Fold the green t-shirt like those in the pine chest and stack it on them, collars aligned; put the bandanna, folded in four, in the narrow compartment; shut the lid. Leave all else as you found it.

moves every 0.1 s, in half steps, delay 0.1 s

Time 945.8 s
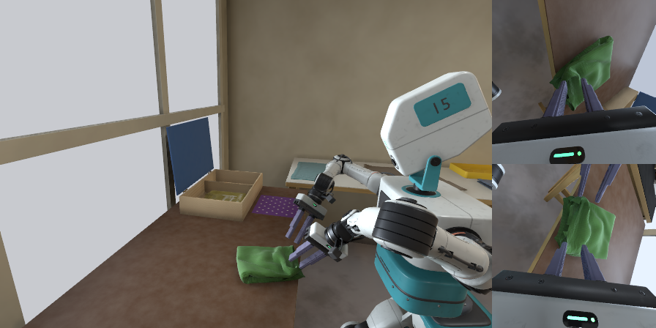C516 R543642484450577459420442487033e616590575 L541642449450577539419442511034e568558356

R494470510517468494500 L503470487482532494500
R494474510519468494503 L503474487482532494503
R496480509519468494500 L504480489482532494500
R494484508518468496500 L504486489482534494500
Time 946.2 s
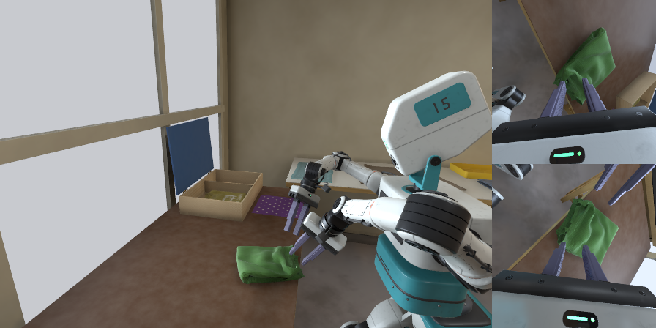C516 R542636486464584460424449461039e612586573 L541636447463584539423449537040e574553350

R492492508516468496500 L502492489485534497500
R491496506512468499503 L500496490487532499503
R493498506510468500500 L498498490487532499500
R493498506510466500500 L496498491488534501500
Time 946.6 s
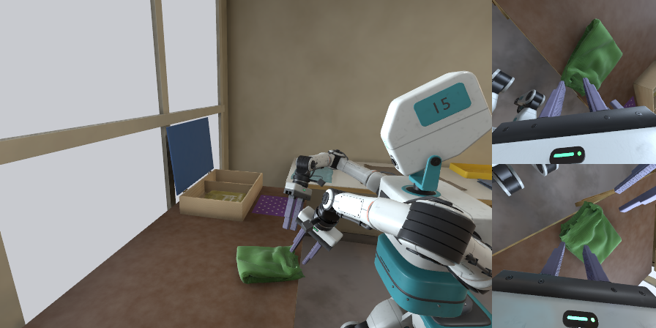C516 R540633488476590463435456437042e606584569 L542633444475590537434456561043e573556348

R491498506512468499500 L494498491490534500500e494510501
R491498506512468499503 L492498494490532500503e491508506
R489498507511468502500 L492498494488532501500e488510511
R489498507511468502500 L490498494488532501500
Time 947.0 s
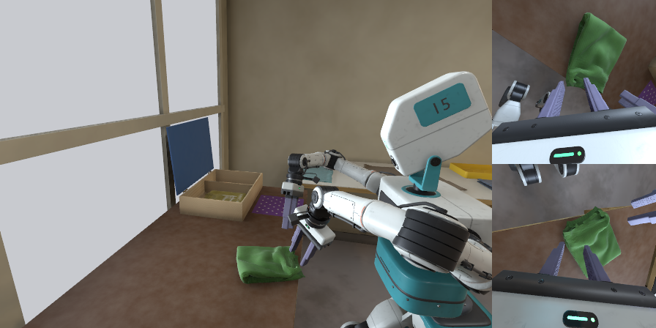C516 R538633490487593466456464418045e599583565 L540633442485593534454463581046e570559348

R491498506512468499500e475488479 L488500494487532499500
R489498507512468499503e474486477 L488500494489534498503
R489500507512468499500e474490477 L487500495490534500500
R489502507512468499500 L485500495490532500500
